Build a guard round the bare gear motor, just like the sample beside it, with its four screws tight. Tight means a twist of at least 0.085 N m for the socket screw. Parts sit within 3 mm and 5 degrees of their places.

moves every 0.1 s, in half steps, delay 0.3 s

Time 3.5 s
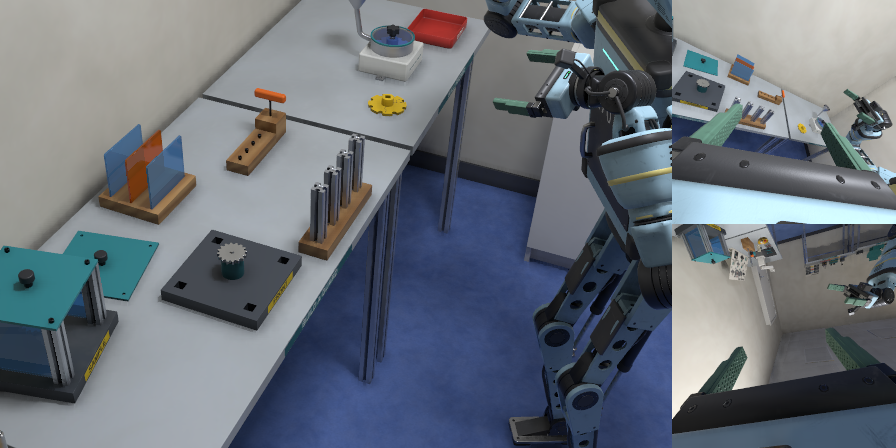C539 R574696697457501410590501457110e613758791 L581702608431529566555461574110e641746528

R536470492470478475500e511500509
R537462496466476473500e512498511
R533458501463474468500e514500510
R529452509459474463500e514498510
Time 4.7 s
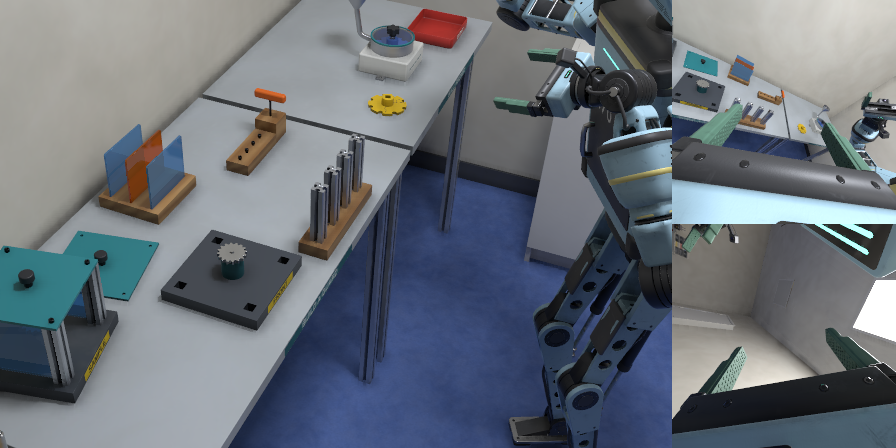C539 R584671705479442422557428538110e622756797 L581703608431529566555461574110e641746528

R417510566445492429500e517496510
R408532565445494426500
R406554564447498425500
R412572562450502423500e521486512
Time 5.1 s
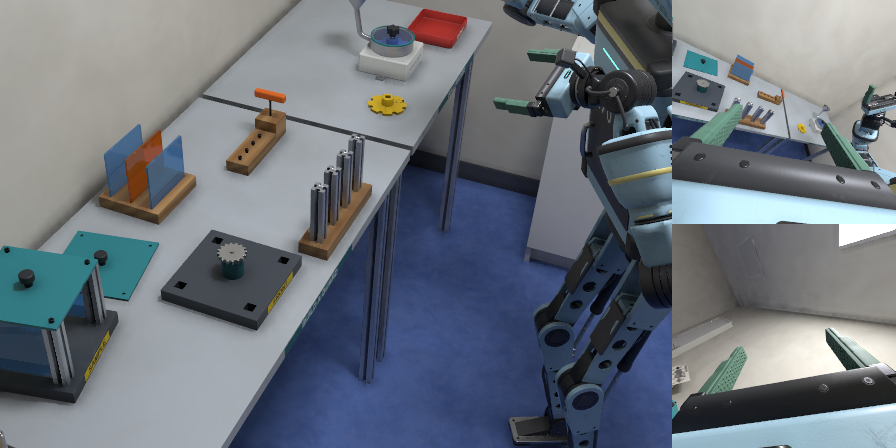C539 R569668718453432444514431571110e626754800 L581702608431529566555461574110e642746528

R417594559452506421500
R428612554456510421500
R441628549459514421500
R461636545465516422500
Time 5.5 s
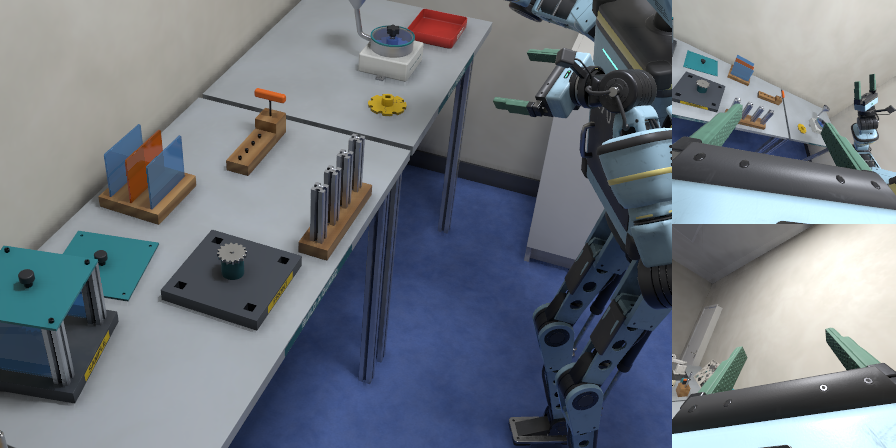C539 R549683731418453467483464592110e630752802 L581702608431529566555461574110e641746528

R480644541469518424500
R498644538473520426500e515488507
R517642535478522427500e511492505
R534634530482522429500e509488506
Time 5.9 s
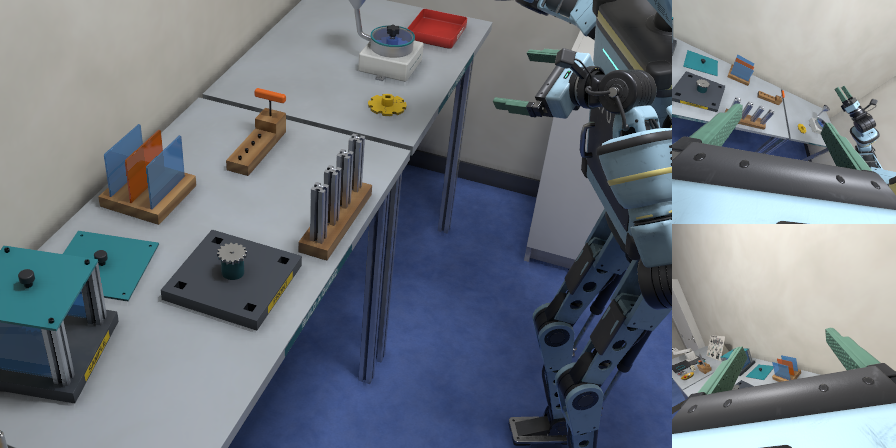C539 R540712741401500484484501599110e634748805 L581702608431529566555461574110e641746528

R547624528484520433500e512488506
R557610526489520436500
R566596524493520441500
R569586522496518446500
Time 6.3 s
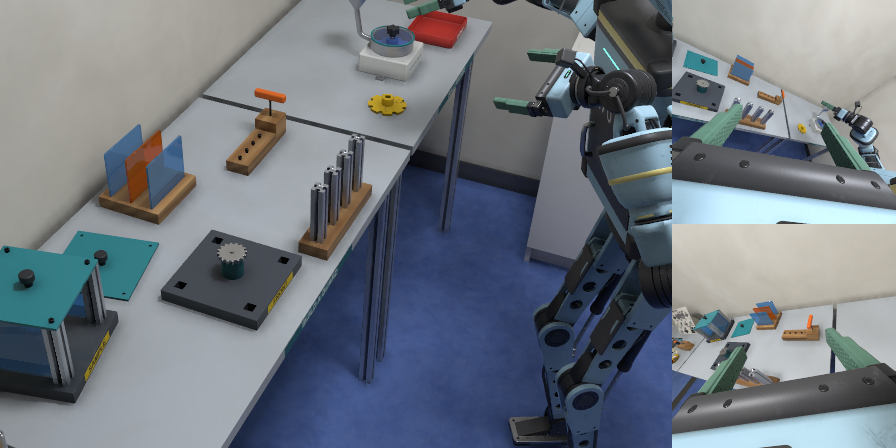C539 R546742747413548495505519598110e637746806 L581703608431529566555461574110e641746528

R568570520500516451500
R567558519500514456500e503500500
R563546517501512460500e499502498
R559536515502512464500
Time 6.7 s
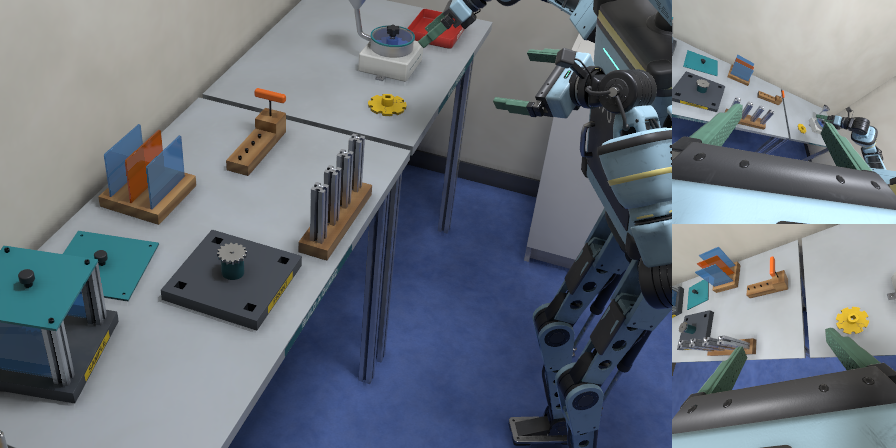C539 R561760752439579504526515595110e639743807 L581702608431529566555461574110e642746528

R550526511504510470500
R541518510503506476500
R530514508502504482500
R522510507502504489500
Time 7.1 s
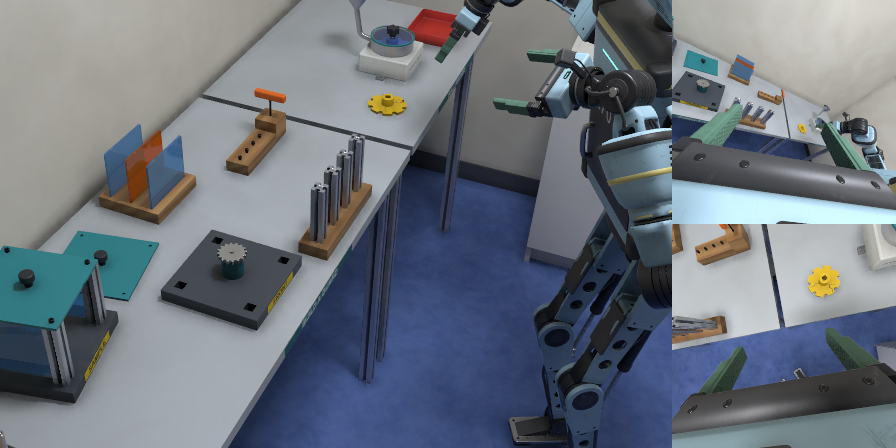C539 R574769756464593510537504593110e640742808 L581702608431529566555461574110e641746528

R512506504501502494500
hold
hold
hold
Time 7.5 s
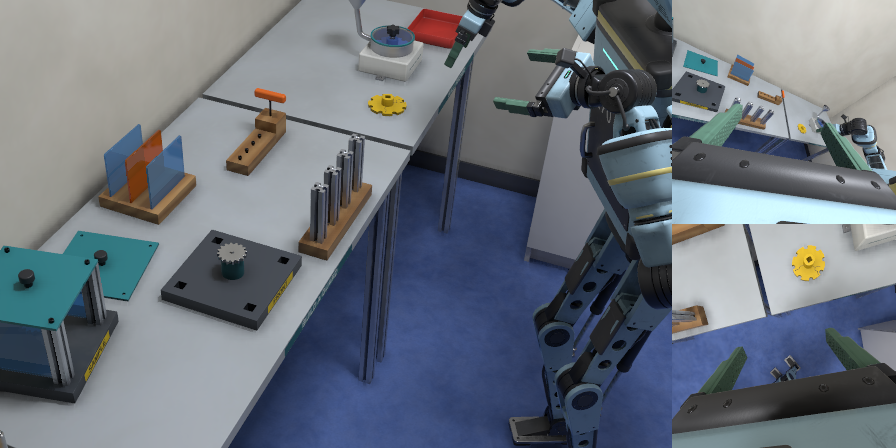C539 R578771757471595512540500592110e641740808 L581702608431529566555461574110e641746528

B501501500
B503503500
B506507500
B509511500
B512515500
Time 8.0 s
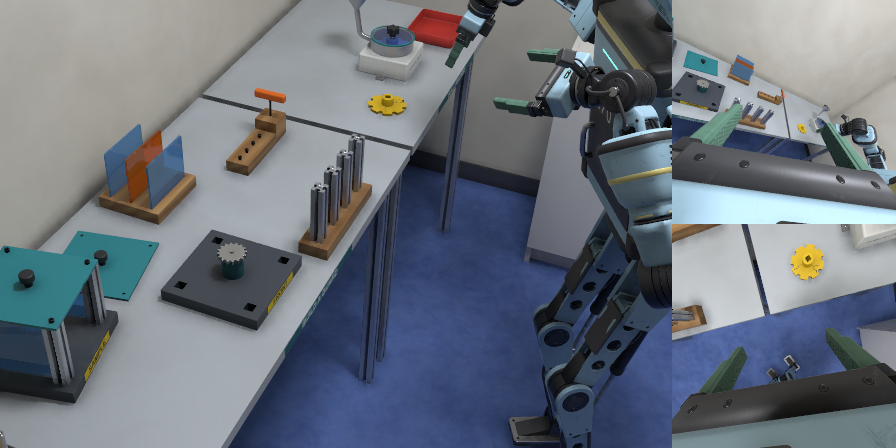C539 R578771757471595512539501592110e640740808 L581702608431529566555461574110e641746527

B515518500
B517521500
B520524500
B522527500
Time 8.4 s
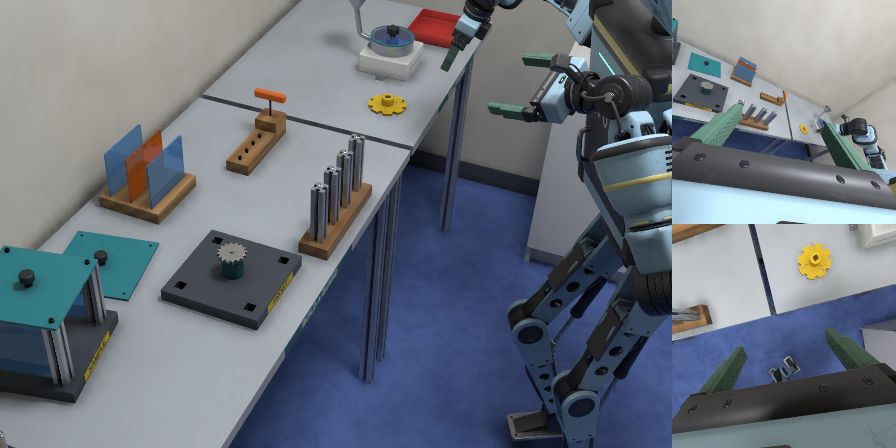C539 R574771750471595512539501592110e636740801 L576702601431529566555461574110e637746521

B524529500
B526531501
B528533501
B530535500
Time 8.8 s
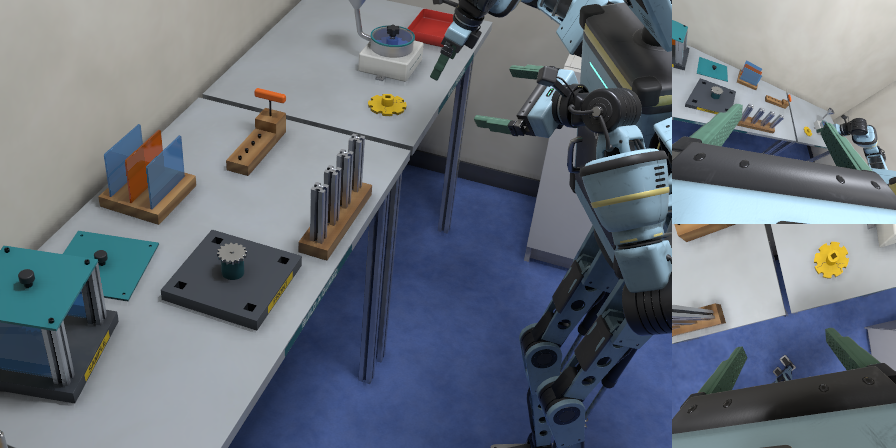C539 R566771738471595512539501592110e628740789 L568702589431529566555461574110e629746508

B531537500
B531538500
B531539500
B532539500
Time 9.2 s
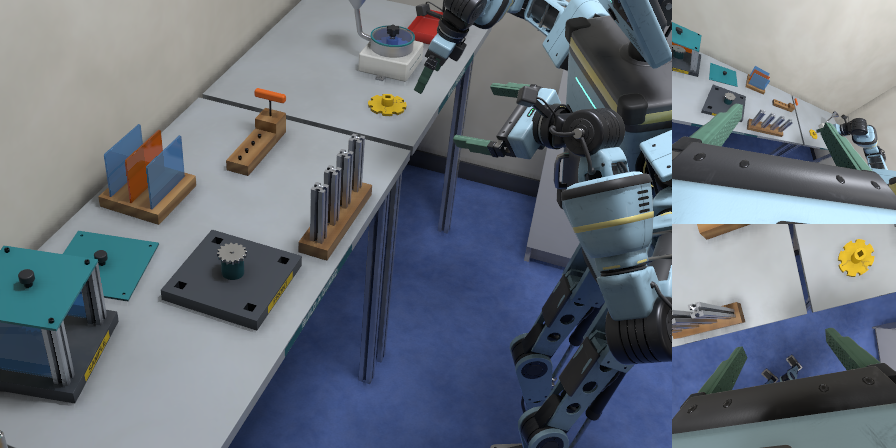C539 R553771719471595512539501592110e617740772 L556702570431529566555461574110e618746492

B533539500
B533539500
B532538500
B531537501
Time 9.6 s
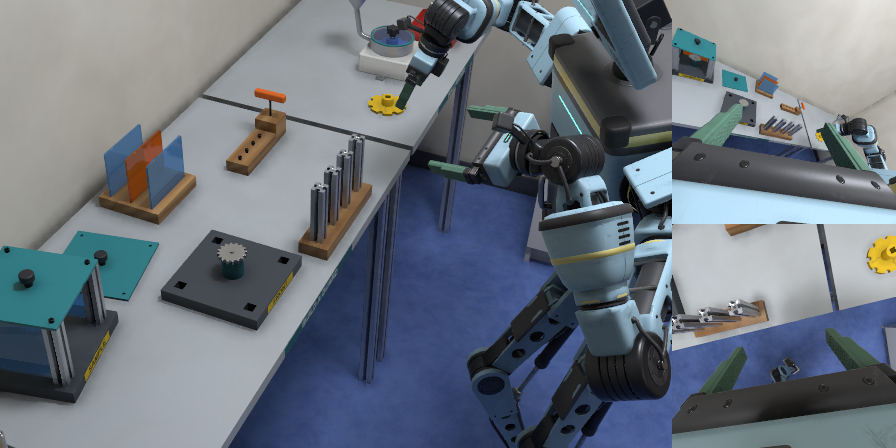C539 R543770703471595512539501592110e605740754 L546702554431529566555461574110e606746473

B530537501
B529536500
B528533500
B526531500
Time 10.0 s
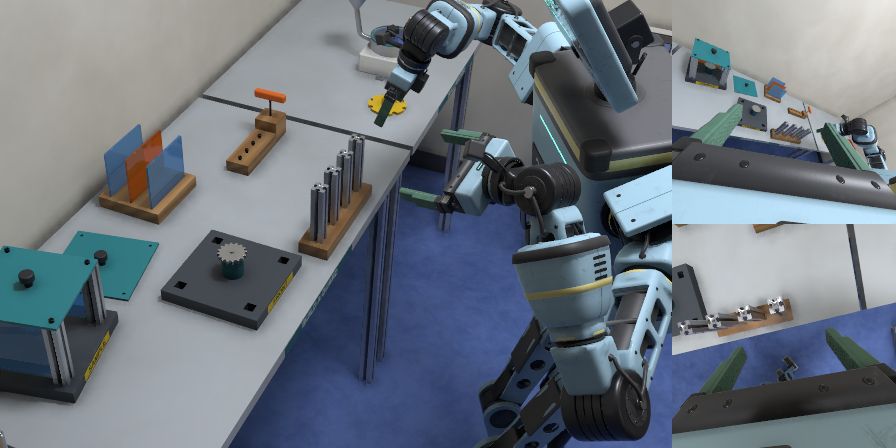C539 R530771683471595512539501592110e593740736 L533702534431529566555461574110e595746456

B524529500
B521526500
B519523500
B517520500
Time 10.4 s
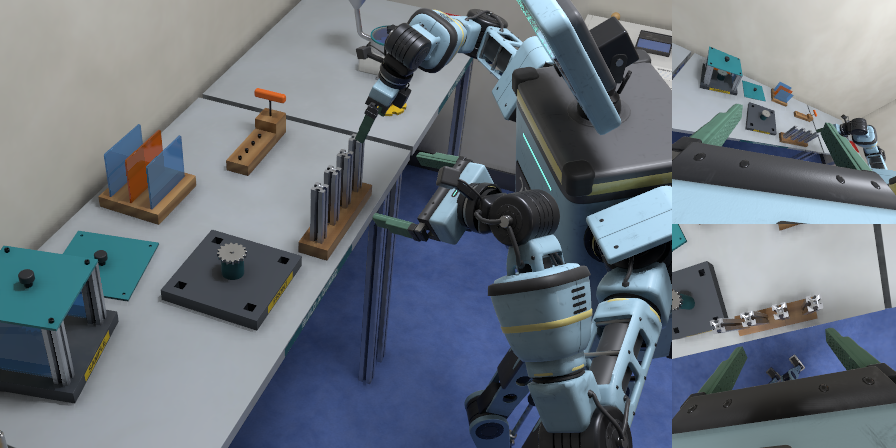C539 R521771670471595512539500592110e584740721 L524702521431529566555461574110e585746441

B514517500
B511513500
B508510500
B506507500
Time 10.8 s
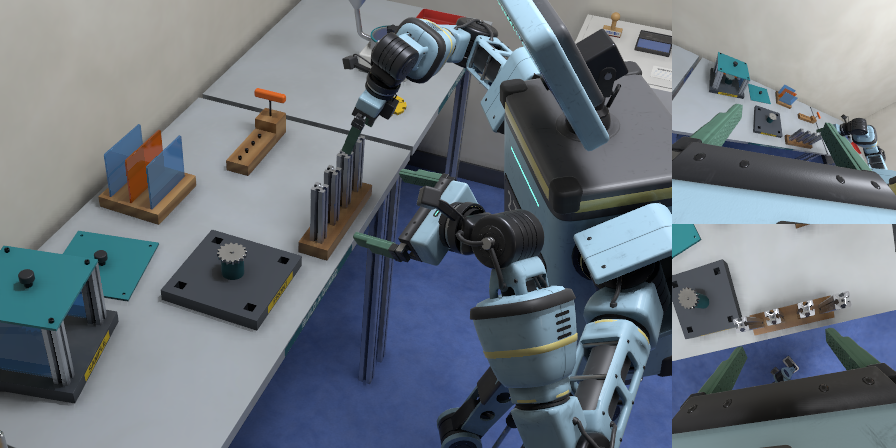C539 R515771660471595512539500592110e577740711 L518702511431529566555461574110e579746431

hold
hold
hold
hold
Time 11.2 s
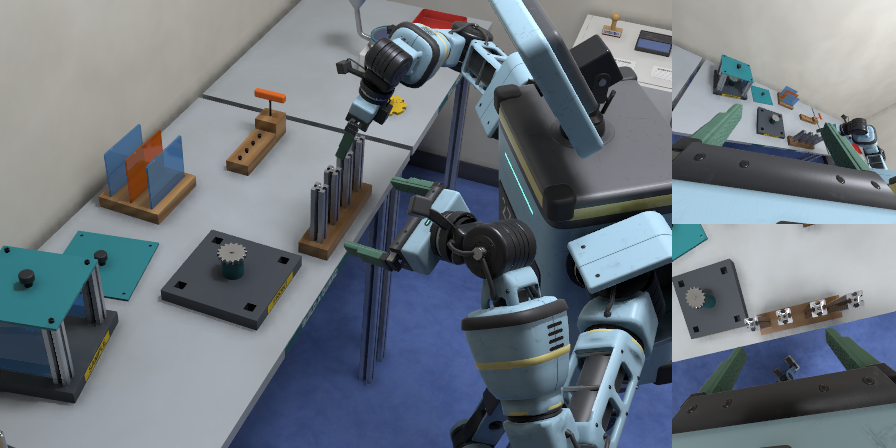C539 R513771656471595512539500592110e575740708 L516702507431529566555461574110e577746427

hold
hold
R496508501500500500460
R493518505500500500460
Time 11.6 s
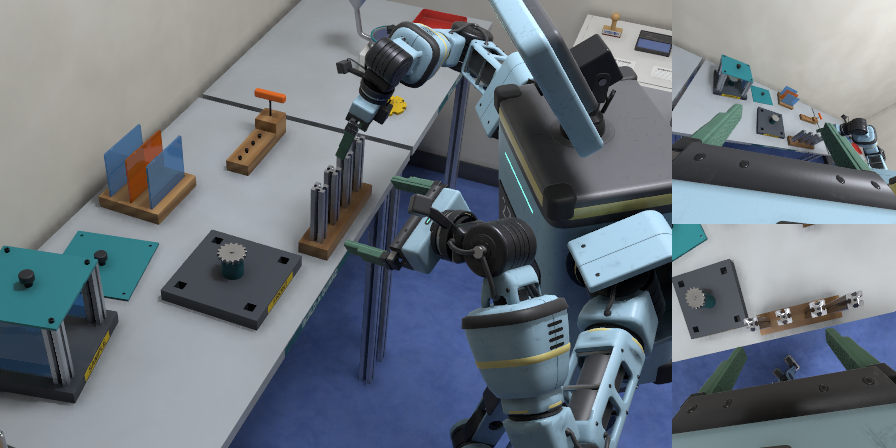C539 R513771657471595512539501592110e575740708 L516702508431529566555461574110e577746428

R489534508500500500460
R483546510500500500462
R478552511
R480552509502500499500
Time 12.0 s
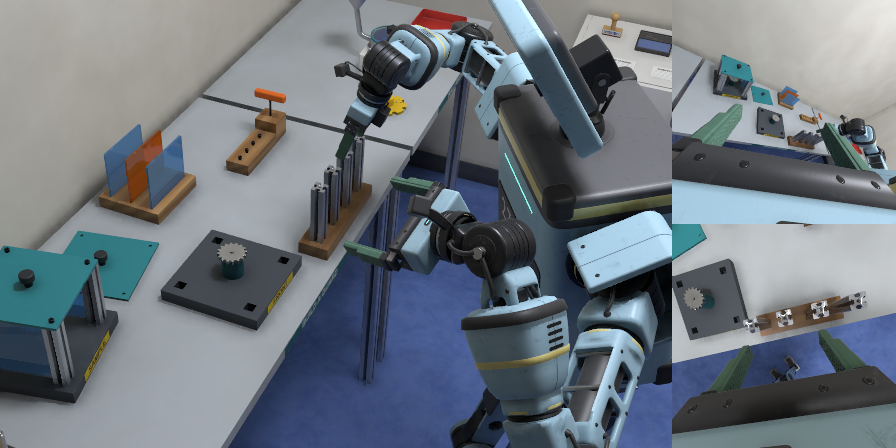C539 R511775657471595512539501592077e576740708 L516702508431529566555461574110e577746427

R486540508
R491524504
R497510502
hold
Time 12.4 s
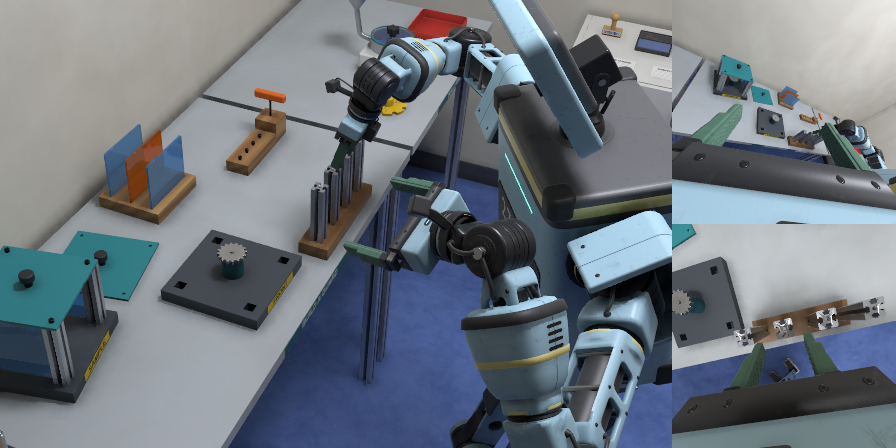C539 R507785659472595512539500592054e576744708 L516702508431529566555461574110e577746427

R500500500
hold
hold
R498504501
R497510502
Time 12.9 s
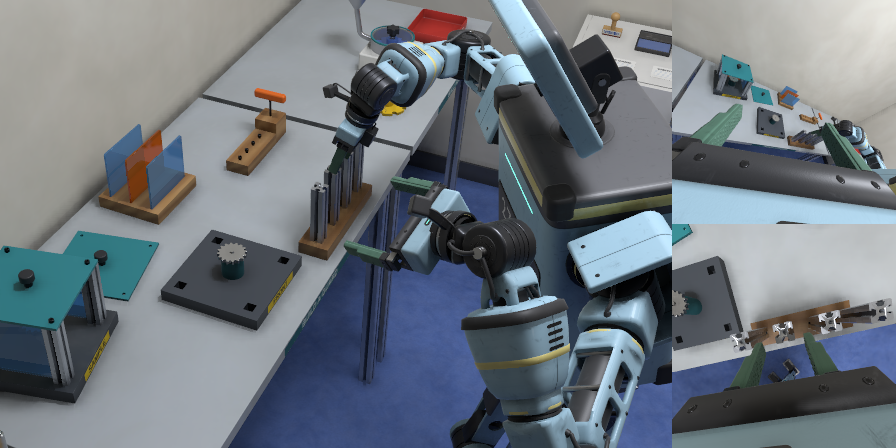C539 R507786660471595513539500592054e576745708 L516702508431529566555461574110e577746427

R494522502
R491532504
R489540505
R487544506
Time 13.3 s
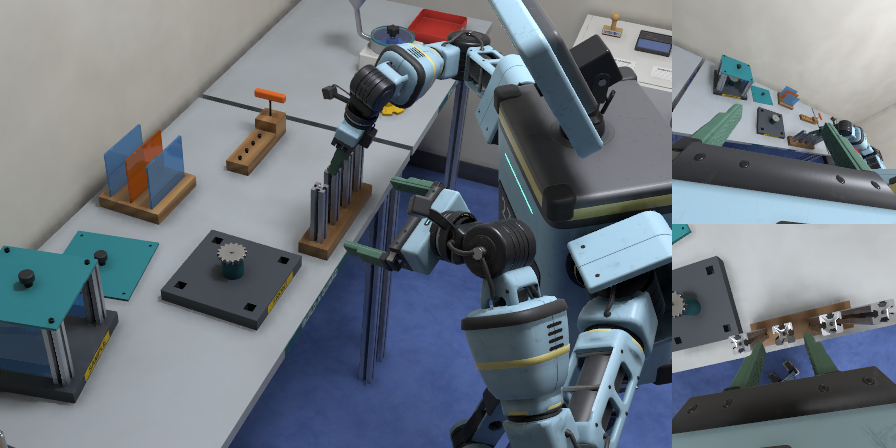C539 R506789660471595513539500592054e576746707 L516702508431529566555461574110e577746427

R487542506
R489536505
R493526505
R497516502
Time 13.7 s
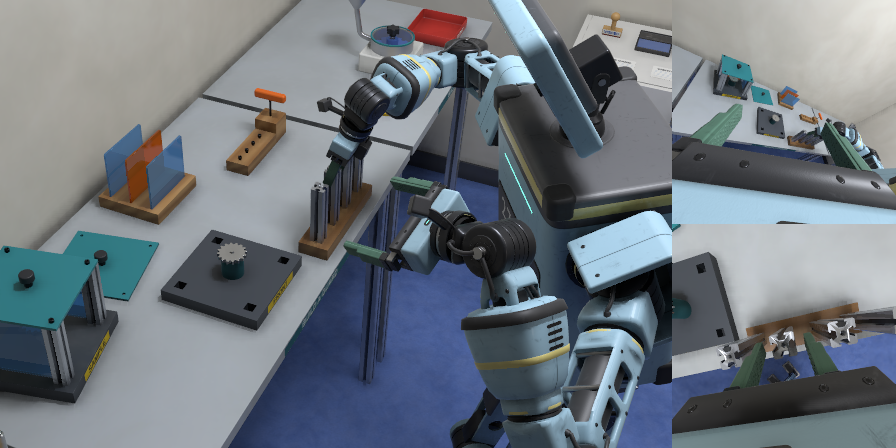C539 R503798661472595512539500592054e576750706 L516702508431529566555461574110e577746427

R498506501
hold
hold
R500500500500500500460
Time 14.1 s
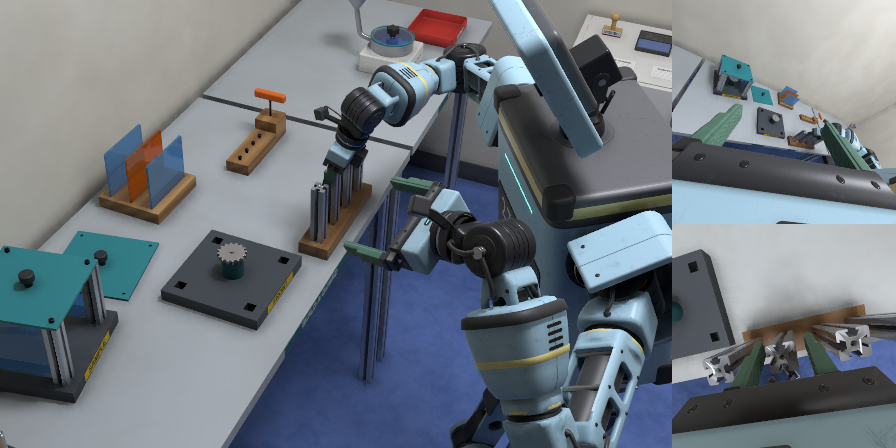C539 R502802662471595512539500592054e576752706 L516702508431529566555461574110e577746427

R500500500500500500460
R500500500500500500460
R499500498500500500466
hold
hold
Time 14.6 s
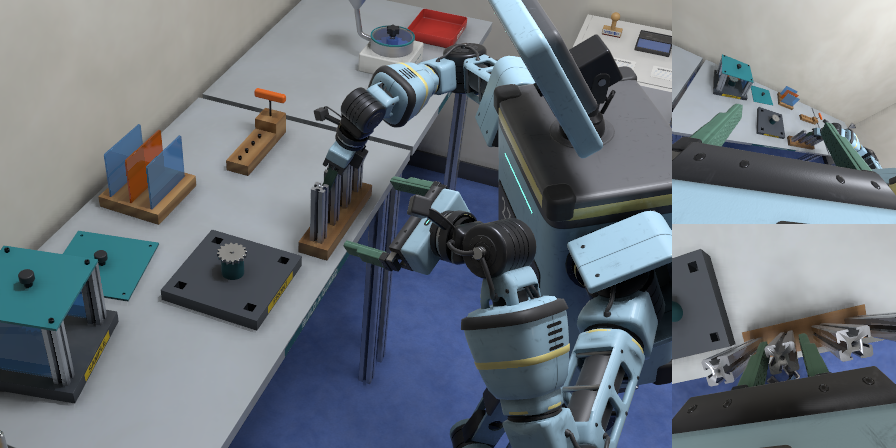C539 R502802662471595512539500592030e576752706 L516702508431529566555461574110e577746427

hold
hold
R498488501
R498472501
R500444500
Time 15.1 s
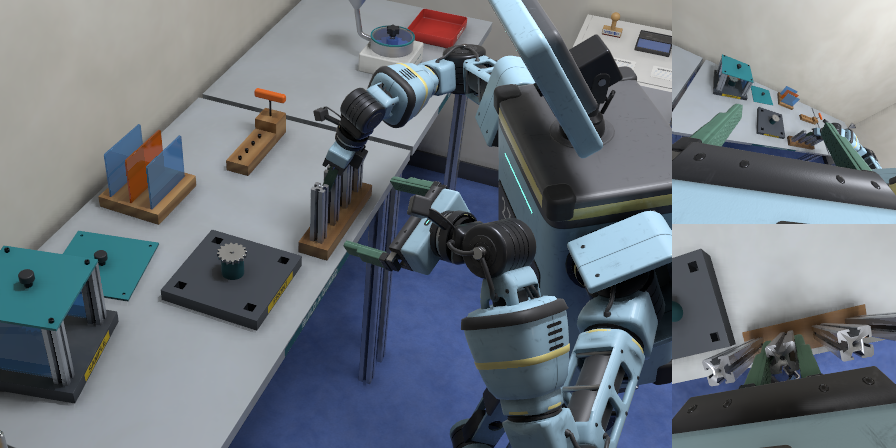C539 R502802662472595513539500592030e576752706 L516702508431529566555461574110e577746427

R500422500
R500406500
R500398500
R500392500
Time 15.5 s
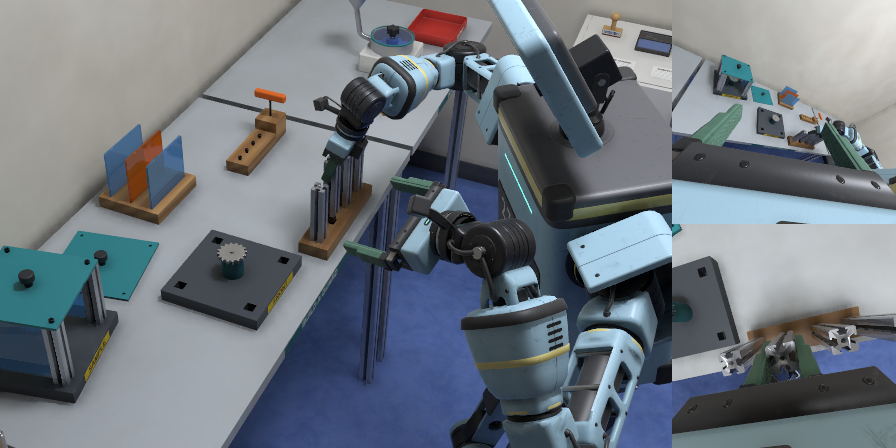C539 R502791662471595512539500592030e574749706 L516702508431529566555461574110e577746427

R500396500
R499410498
R499424498e462488488
R497434495e472460495
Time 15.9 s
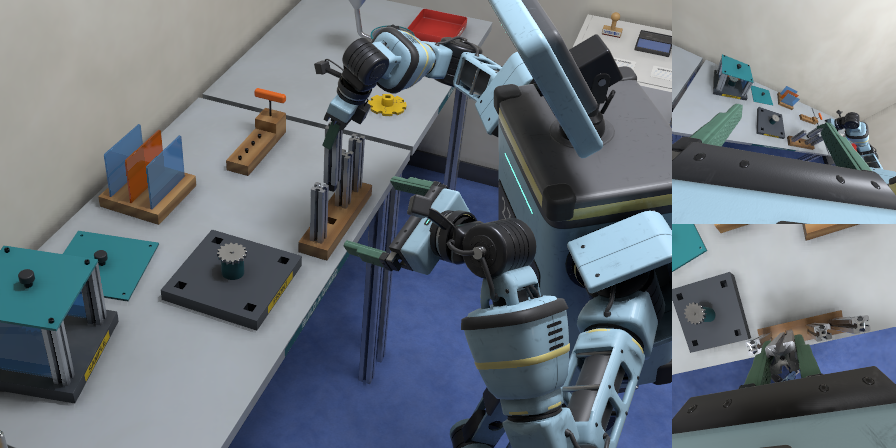C539 R502768662471595512539500592030e568748704 L516702508431529566555461574110e577746427

R491446487e476450497
R485458476e473454492
R476472458e458466483
R463494438e442482470
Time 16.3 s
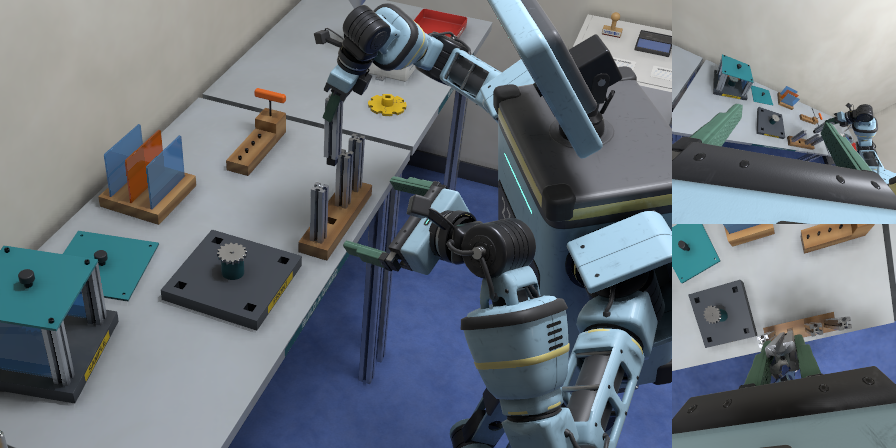C539 R502754661472595513539499592030e561742703 L516702508431529566555461574110e577746427

R452516419e430490459
R449522411e432484455
R449526411e437478452
R451528413e441472451
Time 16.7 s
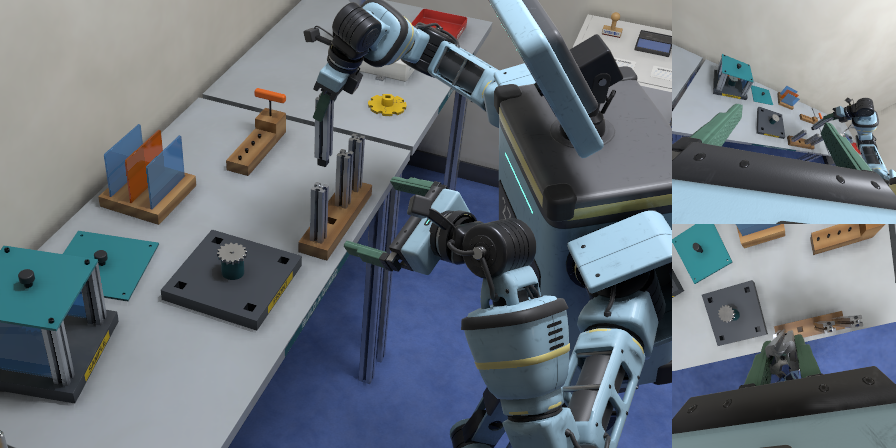C539 R494752648472595513539499592030e549737696 L516702508431529566555461574110e577746427

R451534413498498501500e445472450
R453544416e446490445
R453548420e450508443
R456558423e453522440
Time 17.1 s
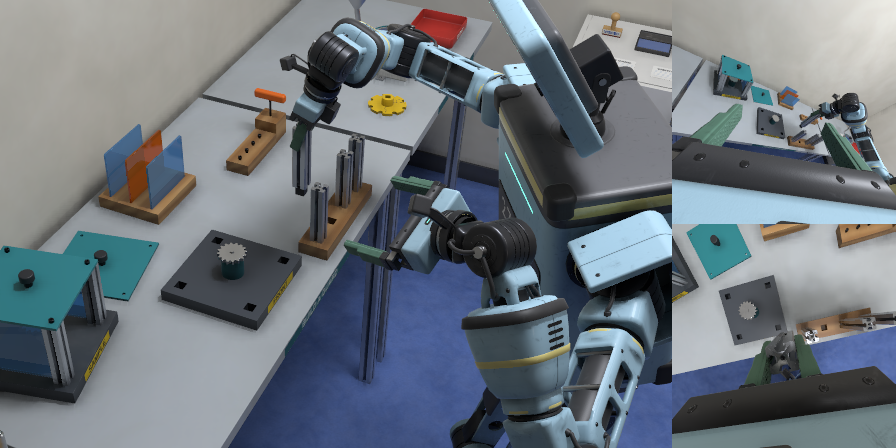C539 R482760627472595513539499592030e536732685 L516703508431529566555461574110e577746427

R457566425e456528438
R457562425500498503500
R460566426
R460566426
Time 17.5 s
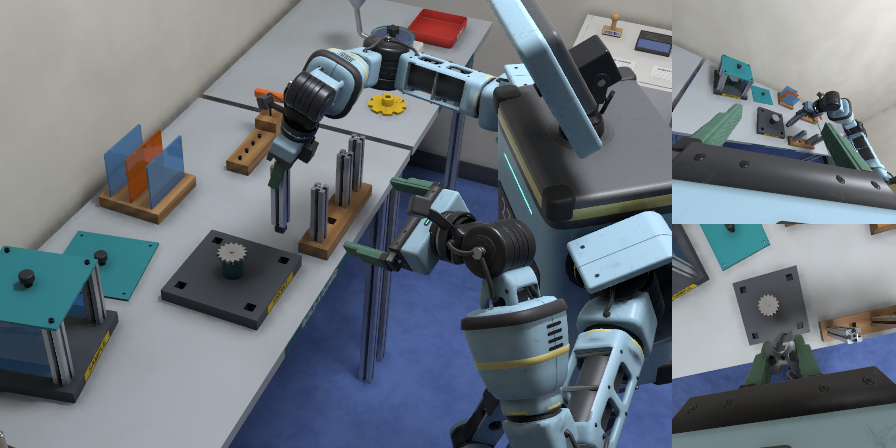C539 R473772611472595513539499592030e525735672 L516702508431529566555461574110e576746427

R462564432
R466560441
R474550457
R487534475
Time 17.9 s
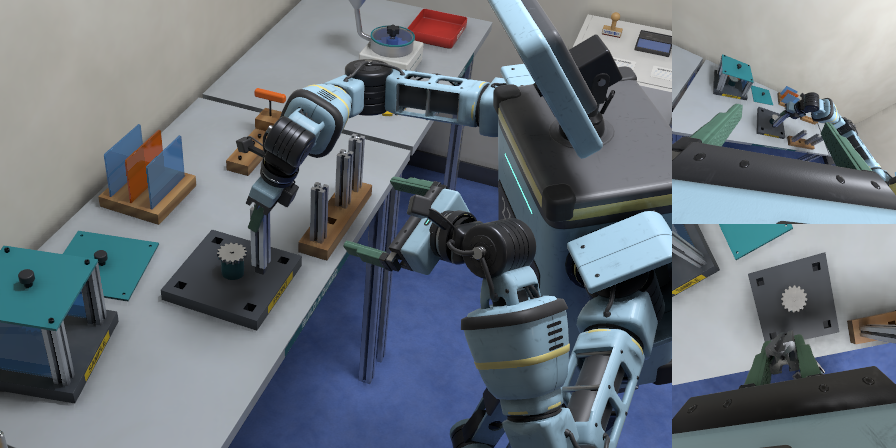C539 R465785597471595513538499592030e519741657 L516702508431529566555461574110e577746427

R495520489
hold
hold
hold
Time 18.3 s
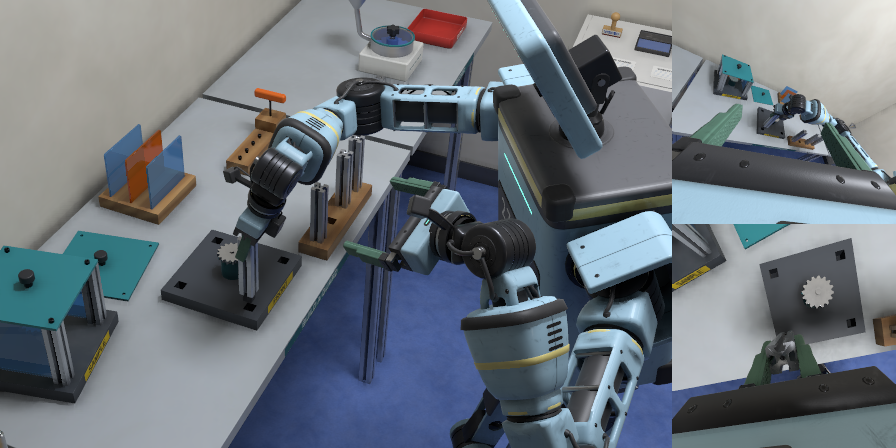C539 R462793590471595512538500592030e517745650 L516702508431529566555461574110e577746427

hold
R500502500
R500504500
R502506499
R504508499
R504510499
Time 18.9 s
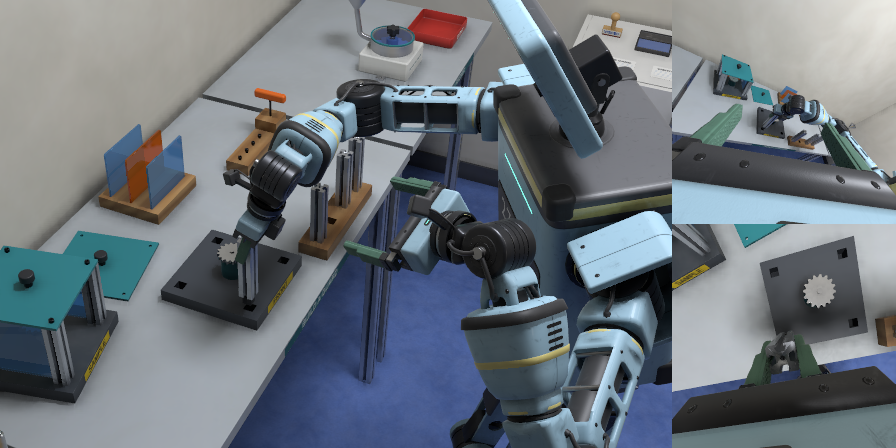C539 R462793590471595512538500592030e517746650 L516702508431529566555461574110e577746427

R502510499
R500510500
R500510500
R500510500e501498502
